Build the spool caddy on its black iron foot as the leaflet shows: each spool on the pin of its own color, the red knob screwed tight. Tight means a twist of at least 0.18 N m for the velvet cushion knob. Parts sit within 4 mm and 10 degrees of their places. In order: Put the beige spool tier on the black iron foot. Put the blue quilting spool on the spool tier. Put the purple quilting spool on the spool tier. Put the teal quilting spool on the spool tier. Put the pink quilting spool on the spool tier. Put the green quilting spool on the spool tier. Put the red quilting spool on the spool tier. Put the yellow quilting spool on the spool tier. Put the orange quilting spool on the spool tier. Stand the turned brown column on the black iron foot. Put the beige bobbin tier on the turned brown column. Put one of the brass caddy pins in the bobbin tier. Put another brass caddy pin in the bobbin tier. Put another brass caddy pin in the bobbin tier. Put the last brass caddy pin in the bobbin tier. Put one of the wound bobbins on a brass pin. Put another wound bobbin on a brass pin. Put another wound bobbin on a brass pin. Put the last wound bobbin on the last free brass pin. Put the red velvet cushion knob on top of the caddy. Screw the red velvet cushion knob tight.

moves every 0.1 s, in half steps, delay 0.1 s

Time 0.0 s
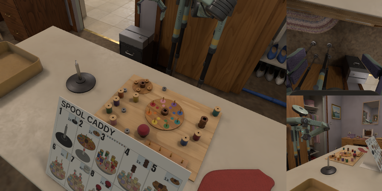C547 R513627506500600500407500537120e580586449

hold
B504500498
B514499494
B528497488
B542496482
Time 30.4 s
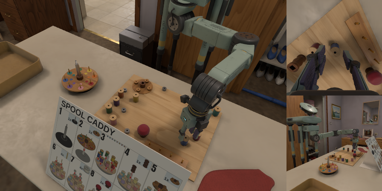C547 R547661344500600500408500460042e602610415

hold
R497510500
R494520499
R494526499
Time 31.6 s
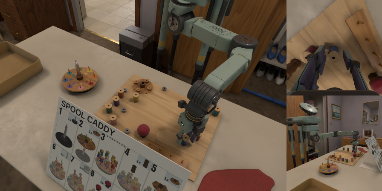C547 R546668344500600500409500459042e602613415

R500500500500500500500
hold
hold
hold
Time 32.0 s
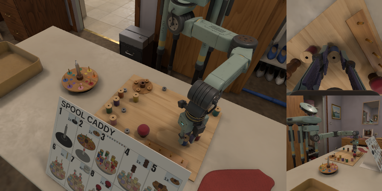C547 R546668344500600500409500459026e602613415

hold
R500500500500500500492
hold
hold
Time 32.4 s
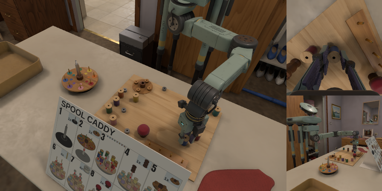C547 R546668344500600500409500459026e602613415

hold
hold
R497480502
R491458504
R466442511
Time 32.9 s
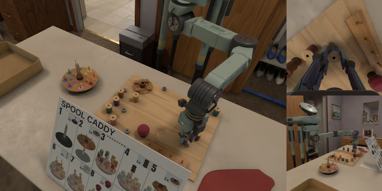C547 R545664344500600500409500459026e602611415

R439438521
R416450530
R408468533
R401480536
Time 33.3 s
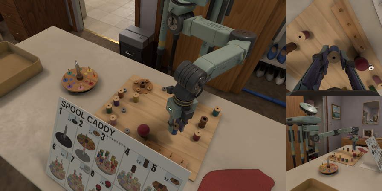C547 R529653350500600500409500459026e594605411

R397488538
R395494538
R399496537
R397496538501502502500
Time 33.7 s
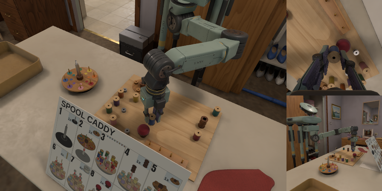C547 R507652358500600500409500459026e582603406

R400496542
R401496543
R400496546
R403496549
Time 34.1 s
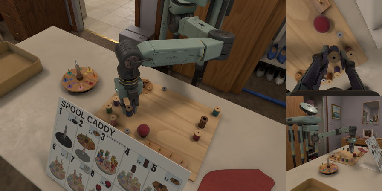C547 R485651367500600500408500460026e567602402

R407496551
R408494553
R409494555
R410496559
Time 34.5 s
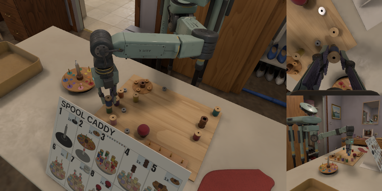C547 R465650378500600500408500460026e551600401

R411496561
R410496564
R414496566500502500500
R415496567
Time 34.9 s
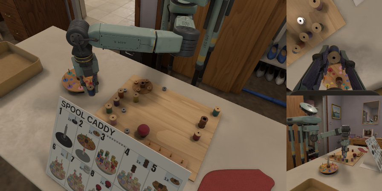C547 R446649392500600501408501461026e534599403

R418494568
R419496569
R419498569
R416500569
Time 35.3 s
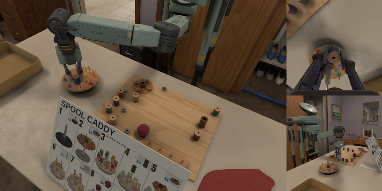C547 R428648407501600501408501461026e517599408

R418502568
R428506561
R444510549
R465516530
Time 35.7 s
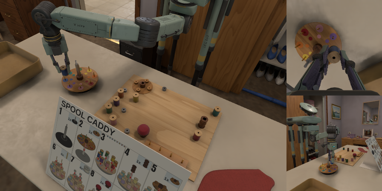C547 R412649419501600501408501461026e502600416

R483520514
R493514505
hold
hold
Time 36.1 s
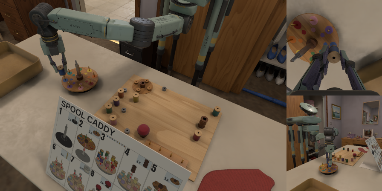C547 R410652421500600500408500461026e500601417

hold
R503500500
R505502504
R505506504498500501500
R502510503
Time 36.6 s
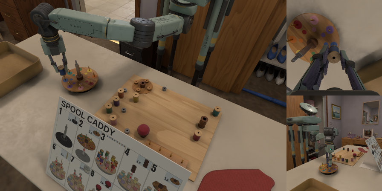C547 R411653422500600500408500461026e501601417

R501512502
R500512500
R500510500
R500510500
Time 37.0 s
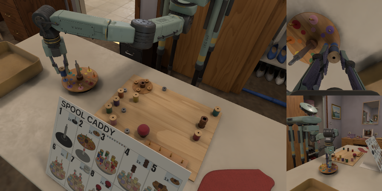C547 R411655422500600500408500461026e501602416

R500512500
R500512500
R500512500
R500510500
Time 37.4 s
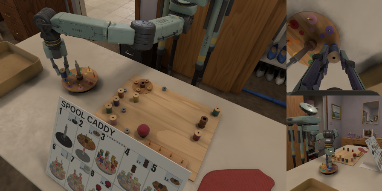C547 R411658422500600500408499461026e501603416

R500510500
R500512500
R500512500
R500510500
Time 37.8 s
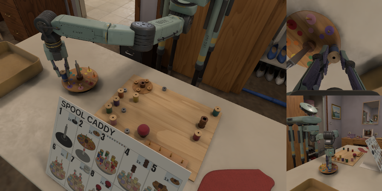C547 R411660422500600500408500461026e501605415

R500510500
R500512500
R500508500
hold
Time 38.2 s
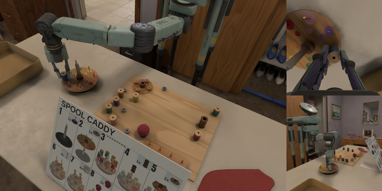C547 R411662422500600500408499461026e501606415

hold
R500502500500500500510
hold
hold
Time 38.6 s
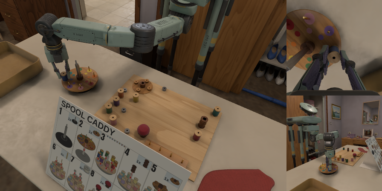C547 R411662422500600500408499461031e501606415

hold
hold
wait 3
R500478497
R507458493500502500507
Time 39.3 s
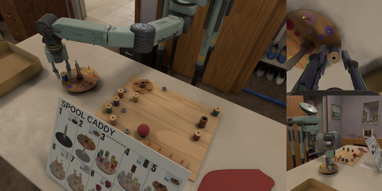C547 R411662422500600500408500461036e501605415

R524442475500504500500
R542442453500506500500
R559460434500506500500
R568486427502508499500
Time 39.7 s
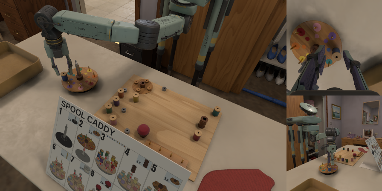C547 R417650415499600499407499464043e509600412

R579504425502508499500
R582510432500508500500
R589512442500508500500
R596514449500508497500
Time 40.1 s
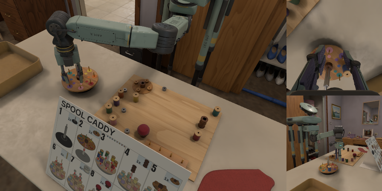C547 R434651400499600500405499470043e527600404

R601514463500508497500
R605514475500508500500
R606514484500508500500
R602516489502506499500
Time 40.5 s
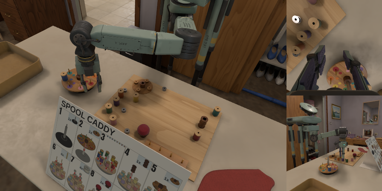C547 R456654393499600499403498475043e550602401

R589520494500506497500
R571522496
R544524496502502499500
R520524498
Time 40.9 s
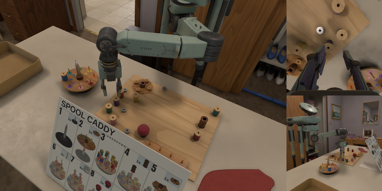C547 R474658392499600499402499479043e565604401

R506516501
hold
hold
hold
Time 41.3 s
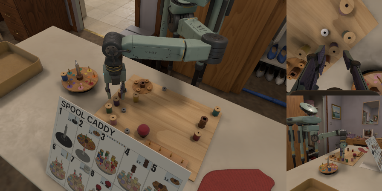C547 R475661392499600500402499479043e566605401

R500512497
R500524497499500498500
R499528498
R499522498
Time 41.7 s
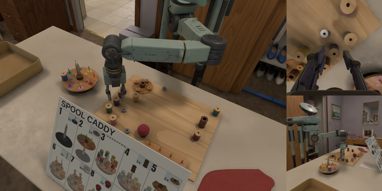C547 R475665391500600500402500479043e565607401

R500518500
R500516500
R500510500
hold
